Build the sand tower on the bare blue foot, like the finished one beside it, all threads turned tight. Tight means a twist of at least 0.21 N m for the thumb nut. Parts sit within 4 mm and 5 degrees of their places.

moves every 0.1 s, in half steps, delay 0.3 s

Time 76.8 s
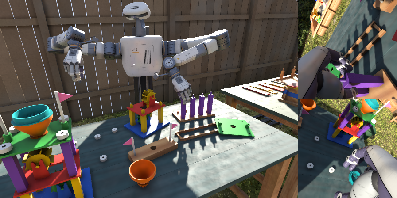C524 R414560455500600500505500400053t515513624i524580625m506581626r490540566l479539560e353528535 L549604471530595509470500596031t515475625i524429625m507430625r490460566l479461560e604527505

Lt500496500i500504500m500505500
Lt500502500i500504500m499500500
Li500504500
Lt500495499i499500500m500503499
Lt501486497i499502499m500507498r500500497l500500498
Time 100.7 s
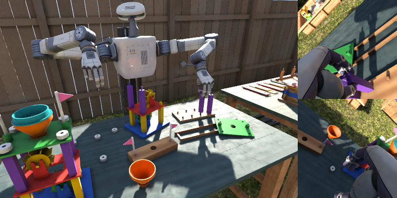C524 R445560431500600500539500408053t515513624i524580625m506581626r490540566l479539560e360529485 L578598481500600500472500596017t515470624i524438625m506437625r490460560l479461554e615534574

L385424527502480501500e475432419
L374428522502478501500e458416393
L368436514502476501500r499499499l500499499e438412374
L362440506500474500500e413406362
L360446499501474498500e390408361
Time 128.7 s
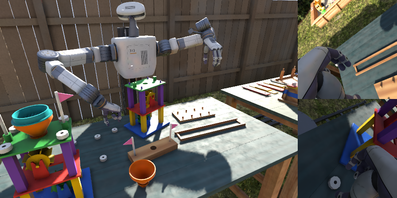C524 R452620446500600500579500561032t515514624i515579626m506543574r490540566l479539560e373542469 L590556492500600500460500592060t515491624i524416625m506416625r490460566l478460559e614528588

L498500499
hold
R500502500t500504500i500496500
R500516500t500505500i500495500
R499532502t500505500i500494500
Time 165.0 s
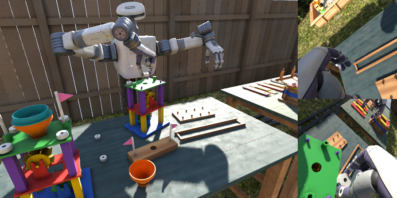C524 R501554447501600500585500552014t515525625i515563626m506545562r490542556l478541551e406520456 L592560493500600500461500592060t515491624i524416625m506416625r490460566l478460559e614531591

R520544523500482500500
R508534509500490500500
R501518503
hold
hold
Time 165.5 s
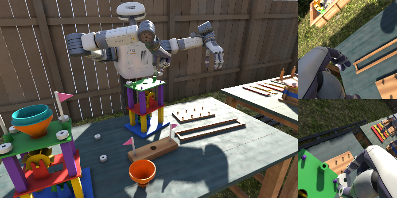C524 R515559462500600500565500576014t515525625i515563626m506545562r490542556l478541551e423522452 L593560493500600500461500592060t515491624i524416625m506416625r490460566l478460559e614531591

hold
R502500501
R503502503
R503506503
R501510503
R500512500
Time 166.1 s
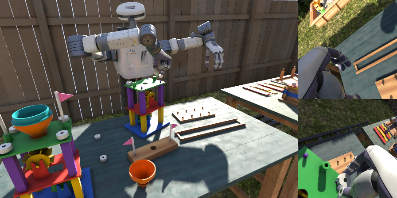C524 R516562462500600500564500577014t515525625i515563626m506545562r490542556l478541551e423524452 L592560493500600500461500592060t515491624i524416625m506416625r490460566l478460559e614531591

R500512500
R500512500
R500514500
R500514500
R500512500
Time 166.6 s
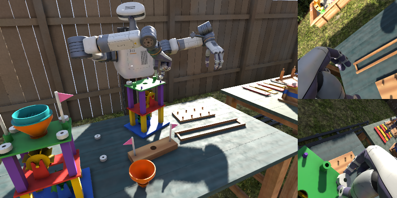C524 R516564462500600500564500577014t515525625i515563626m506545562r490542556l478541551e424525452 L592560493500600500461500592060t515491624i524416625m506416625r490460566l478460559e614531591

R500510500
R500506500
R500504500
hold
hold
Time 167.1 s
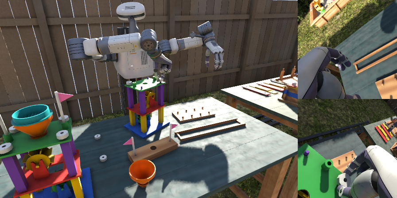C524 R516567462500600500564500577014t515525625i515563626m506545562r490542556l478541551e423526451 L592560493500600500461500592060t515491624i524416625m506416625r490460566l478460559e614531591

hold
R500500500500544500500e460476508
R500500500500588500500
R498500499500610500500e425434527
R497500501501606498500
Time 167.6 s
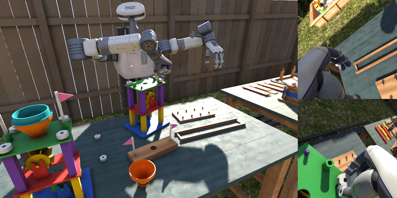C524 R516567462500600500564500576014t515525625i515563626m506545562r490542556l478541551e423527451 L592560493500600500461500592060t515491624i524416625m506416625r490460566l478460559e614531591

R500500500501598498500e469400545
R502500501501590498500
R500500500500586500500
R499500502500586500500e533398556
R497500501500586500500
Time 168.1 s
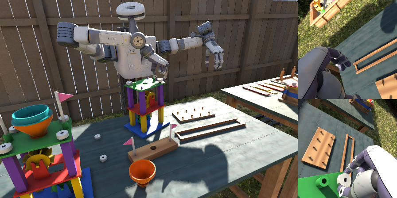C524 R516567462500600500600500502014t514525624i515563626m506545562r490542556l478541551e411511458 L592560493500600500461500592060t515491624i524416625m506416625r490460566l478460559e614531591

R500502500500588500500e553444533
R500502500500598500500e566468518
R503502499502612501500
R501500498500620500500
R502500501500622500500e613482529
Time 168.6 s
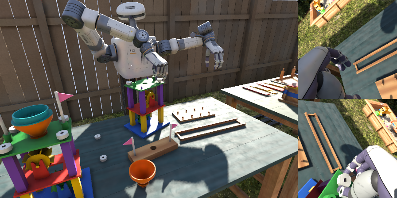C524 R516567462500600500577500436014t514525624i515563626m506545562r490542556l478541551e418489470 L592560493500600500461500592060t515491624i524416625m506416625r490460566l478460559e614531591

R501500503500622500500
R501502503502622501500e605520507
R501502503502622501500
R501502503504622501500
R501500503502622501500e572548491
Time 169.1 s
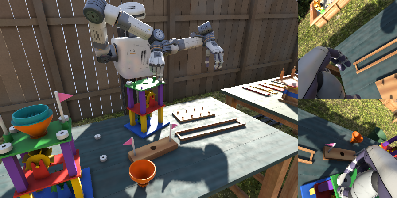C524 R516567462501600499488500401014t514525624i515563626m506545562r490542556l478541551e441484475 L593560493500600500461500592060t515491624i524416625m506416625r490460566l478460559e614531591

R503500503502618501500e552580460
R501502503502604501500e533580454
R500502500502586501500t504517496r499501500l500501500e528532492
R497502501502574501500e539466550
R501500503500556500500e541446571
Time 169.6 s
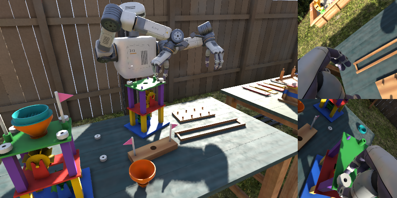C524 R516567462500600499410500457014t514525624i515563626m506545562r490542556l478541551e460494474 L593560493500600500461500592060t515491624i524416625m506416625r490460566l478460559e614531591

R502500501501532498500
R503502499501510498500
hold
hold
R499500502
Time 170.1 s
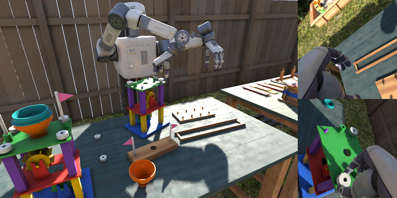C524 R516567463500600500400500503013t516526625i515563626m506545562r490543556l478542551e468492480 L593560494500600500461500592060t515491624i524416625m506416625r490460566l478460559e614531591

Rt501512497i502489497
R499500497500496500500t500504499i500496499
R499500497500484500500t500499500i500501500e494502492
R496500499500444500500t500497500i500503500e471516466
R498500499500402500500t500495500i500505500e449530442
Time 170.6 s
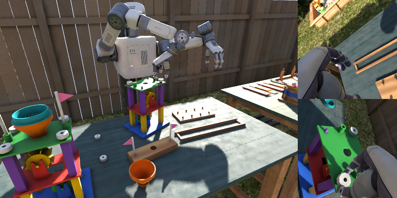C524 R516567463501600500400501502014t516526625i515563626m506545562r490543556l478542551e468492480 L593560493500600500461500592060t515491624i524416625m506416625r490460566l478460559e614531591

R499500497500376500500t500493500i500510500m500499505r500498503l501498503e435522446
R499498496498370499500t500495500i500507500m500499506r500499503l500499503
R500498500498370499500t499500500m500500506r500498506l501498505
R501498503498368499500i500500499m500500506l500499503
R500500500500368500500m500499505r500500502e396500472
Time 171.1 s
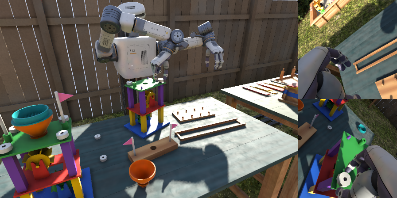C524 R515568462500600501420501440024t516519625i515572626m506544565r490542558l478541553e459496472 L592560493500600500461500592060t515491624i524416625m506416625r490460566l478460559e614531591

R499500497500370500500i500499500m500499504r500500502l500500502
R499500497500370500500t500501500r500500502e377530466
R500502500501370498500m500500501
R500500500501378498500m500500501r500500502l501500501e387556471
R498502499501390498500l501500501
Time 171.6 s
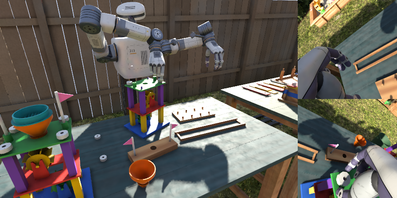C524 R516567462500600500518500402023t515520625i515573625m506543573r490541563l478540557e437495465 L592560493500600500461500592060t515491624i524416625m506416625r490460566l478460559e614531591

R501500498501396498500
R501500496501402498500r500499501l500500501
R501500496501406498500e474578477
R501502498500404500500e497608468
R501502498500402500500e516614467
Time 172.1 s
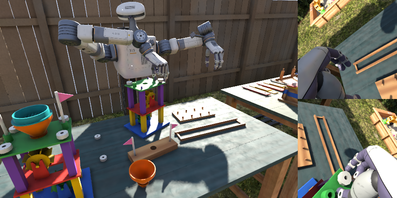C524 R516567462500600500591500460022t515521625i515573626m507543574r490541565l479540559e413509458 L592560493500600500461500592060t515491624i524416625m506416625r490460566l478460559e614531591

R499502497500396500500
R501502498500388500500
R502500501500378500500
R502500501500370500500e607526491
R502500501500376500500
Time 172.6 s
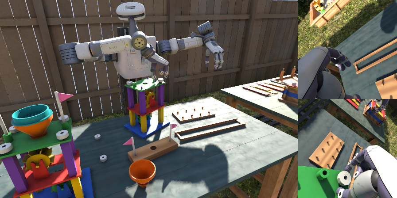C524 R515567462500600500592500540022t515521625i515573626m507543574r490540566l478540559e413531452 L592560493500600500461500592060t515491624i524416625m506416625r490460566l478460559e614531591

R502500501500418500500
hold
R498500499497492501500
hold
hold
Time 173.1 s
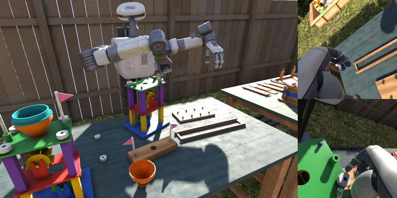C524 R516567462501600501527499596022t515521625i515573626m507543574r490540566l478540559e435538450 L593560493500600500461500592060t515491624i524416625m506416625r490460566l478460559e614531591

Rt500506500i500494500
R500502500500496500500
R500500500t500506500i500494500
R501500498500494500500t500505500i500494500
Rt500501499i500498499
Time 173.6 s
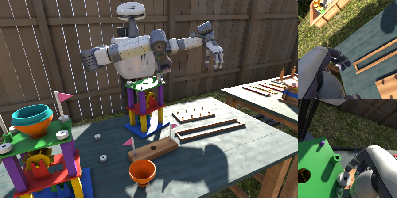C524 R516567462500600500526500597018t515524625i515570626m507543574r490540566l478540559e436538450 L593560493500600500461500592060t515491624i524416625m506416625r490460566l478460559e614531591

R500500500500502500500t501506498i501493498m500500499r500500499l501500499
R500502500500542500500t501512497i502488497m500500497r500500497l501500497
R500500500500586500500t501515496i502486496e415492497
R498500499500616500500m500500497r500500497
R498500499500622500500t502515496i502486496m500500497r500500497l501500498
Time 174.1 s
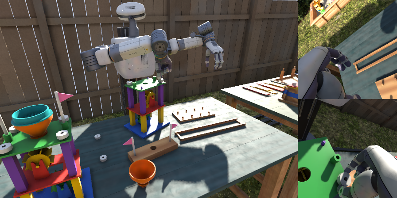C524 R516567462500600500525500597013t515527624i515566625m507543574r490540565l479540559e437538450 L593560493500600500461500592060t515491624i524416625m506416625r490460566l478460559e614531591

R500500500501618498500m500500497l501500498e408462513
R500500500501610498500m500500497r500500497l500500498e429436520
R500500500501606498500i501486496m500500497r500501497l500500498
R500500500500600500500
R500500500500598500500m500500497r500501498l500501498
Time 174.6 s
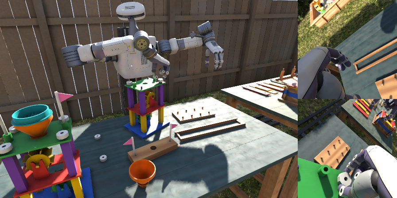C524 R516567462500600500593500538012t515527624i516565625m507543569r490540561l479540555e416533451 L592560493500600500461500592060t515491624i524416625m506416625r490460566l478460559e614531591

R500500500500598500500e517428518
R500500500500598500500e538422520
R500500500500604500500m500501498r500501498l500501499
R502500501500614500500e586436518
R502500501500622500500
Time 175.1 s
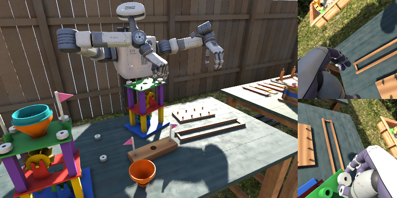C524 R516567462500600500590500456012t515527624i515565625m507544565r490541558l478541552e411517455 L592560493500600500461500592060t515491624i524416625m506416625r490460566l478460559e614531591

R503500499500622500500r500502499l500501499e615450527
R500500500500622500500
R500500500502624501500e612476530
R500500500502624501500
R502500501501624503500e598486536
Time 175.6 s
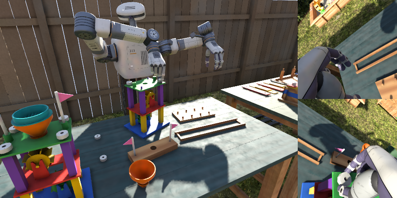C524 R516568462501600500516500401013t515527624i515565625m507545563r490542556l478542551e431502460 L593560493500600500461500592060t515491624i524416625m506416625r490460566l478460559e614531591

R501502503501624503500e590470553
R501500503500620500500
R499498502500590500500
R500500500500544500500
R499500497500512500500
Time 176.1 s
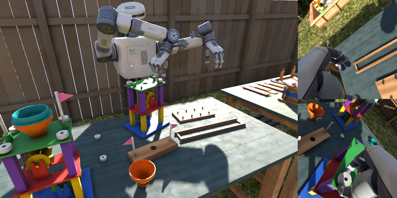C524 R516568462500600500423500436013t515527624i515566625m507545563r490543556l478542551e455497469 L592560493500600500461500592060t515491624i524416625m506416625r490460566l478460559e614531591

hold
hold
hold
R500500500500496500500t501510498i502490498
R500500500500484500500t500503499i500497499e496488507
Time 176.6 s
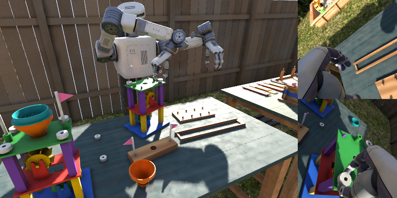C524 R516567462500600500408500462013t515527624i515566625m507545563r490543556l478542551e461497472 L592560493500600500461500592060t515491624i524416625m506416625r490460566l478460559e614531591

R500498500500444500500t500499500i500501500e479468514
R500500500500402500500t500497500i500503500
R499498502500376500500t500495500i500505500m500500501
R497500501500368500500t500494500i500506500m500499505r500499502l500500503
R498500499500368500500t500496500i500504500m500500506r500498506l500499504
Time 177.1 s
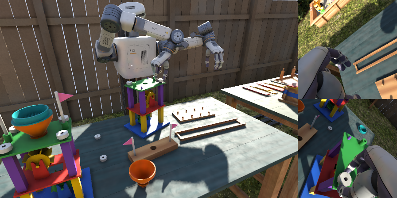C524 R516567462500600500419500441015t515526624i515567625m507545563r490543556l478542551e460495473 L593560493500600500461500592060t515491624i524416625m506416625r490460566l478460559e614531591

R500500500501368498500m500500506r500498505l501497506
R500500500501368498500m499500506r500497504l501498503e374534461
R500500500500368500500m499499505r500498503l500500502
R498500499500378500500m500500502r500499503l500500502
R498500499501388498500m500500502e407562475
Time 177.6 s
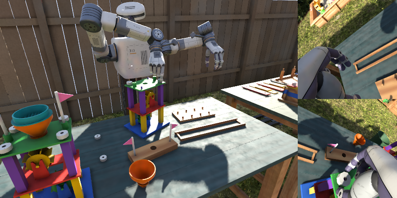C524 R516567462500600500516500401023t515521624i515573625m507544569r490541561l478540556e438494466 L592560493500600500461500592060t515491624i524416625m506416625r490460566l478460559e614531591

R501500498501396498500r500501503l501499503
R501500498501402498500r500500502l500500501
R501500498501408498500r500501501l500500501e470578474
R501500498501406498500e492612464
R501502498500402500500e516630461
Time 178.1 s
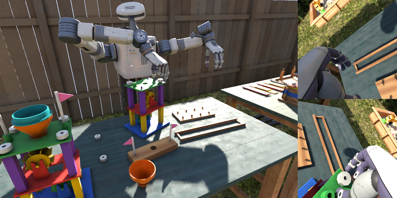C524 R516567462500600500591500458023t515520624i515573626m506543574r490540565l479539559e413506459 L592560493500600500461500592060t515491624i524416625m506416625r490460566l478460559e614531591

R499504497500398500500l501499500
R501502498500388500500
R502500501500378500500
R502500501500372500500
R502500501500374500500e616514498
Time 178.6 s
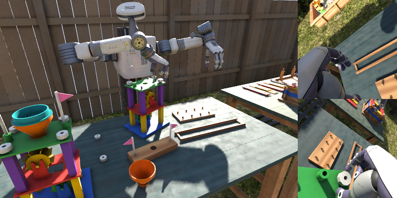C524 R515567462500600500593500537023t515520624i515573626m506543574r490540566l479539559e412531452 L592560493500600500461500592060t515491624i524416625m506416625r490460566l478460559e614531591

R502500501500412500500
hold
R498500499497490501500
R498500499
hold
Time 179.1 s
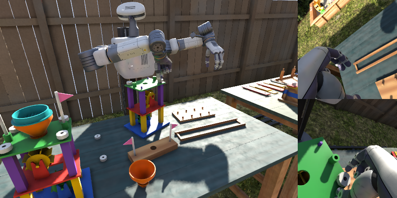C524 R516567462501600501528499596023t515520624i515573626m506543574r491540566l479539559e434538450 L593560493500600500461500592060t515491624i524416625m506416625r490460566l478460559e614531591

Rt500505500i500495500
R500500500500498500500
R498500499500496500500i500494500
R499500497500494500500t500504500i500494500
Ri500494500
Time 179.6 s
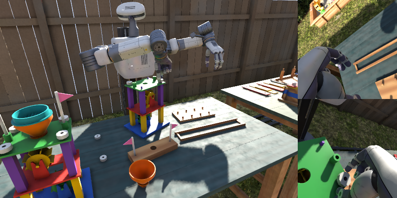C524 R516567462500600500526500596020t515523624i515571626m506543574r491540566l479539559e436538450 L593560493500600500461500592060t515491624i524416625m506416625r490460566l478460559e614531591

R501500498500496500500t500504500i500499500
R500500500500516500500t500503499i500495498
R500502500500560500500t500509498i501489497m500500497r499500498l500501498e440496496
R498502499499600502500t501513496i502484495r500500497l500500497
R496500499500620500500m500500497
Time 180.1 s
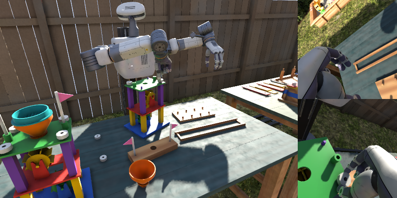C524 R516567462501600500523499597014t515526625i515567626m506543574r491540566l479539559e437538450 L593560493500600500461500592060t515491624i524416625m506416625r490460566l478460559e614531591

R498500499500620500500t502514496m500500497r500500497l501500497e398468510
R500500500501614498500i502486496m500500497r500500497
R500500500501610498500m500500497l501501498e439432521
R500500500501604498500m500500497r500500497l500500498
R498500499500600500500
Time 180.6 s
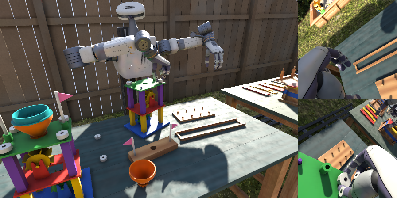C524 R515568462499600500588501548012t514527624i515565625m506544570r490540562l479539556e418535450 L592560493500600500461500592060t515491624i524416625m506416625r490460566l478460559e614531591

R500500500500598500500m500500497r500501497l500500498
R502500501500598500500e526426518
R502500501500602500500m500500497l500501499
R500500500500608500500m500501498r499501499l500501499e571428520
R500500500500618500500
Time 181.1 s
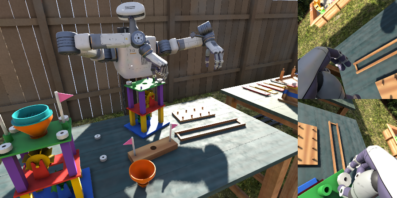C524 R515568462500600500594500465012t514527624i515565625m506544566r491541558l479540553e410520455 L592560493500600500461500592060t515491624i524416625m506416625r490460566l478460559e614531591

R500500500500622500500e610442524
R502500501500624500500t502514497r500501499l500501499
R502500501500624500500e619468528
R502500501502624501500
R500500500502624501500e603486534
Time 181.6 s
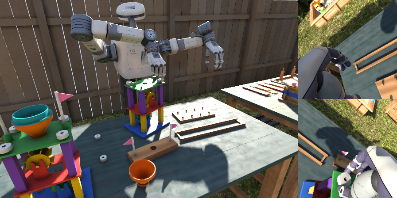C524 R515568462501600500528500404013t515527624i515565625m506545563r490542557l478541551e427504459 L592560493500600500461500592060t515491624i524416625m506416625r490460566l478460559e614531591

R500502500501624503500e592476547
R499500502501622503500e585466558
R501500503500612500500
R502500501500572500500
R501500498500530500500
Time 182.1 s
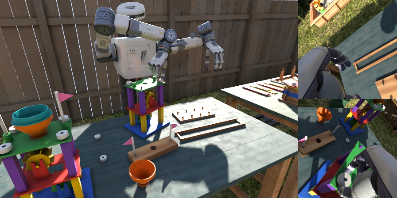C524 R515568461500600500432500427013t514527624i515565625m506545563r490542556l478542551e453498467 L592560493500600500461500592060t515491624i524416625m506416625r490460566l478460559e614531591

hold
hold
R499500502500498500500t503514496i502487496r500501500
R499500502500494500500t501507499i501494499
R500500500500484500500t500499500i500501500r500499500e494490505
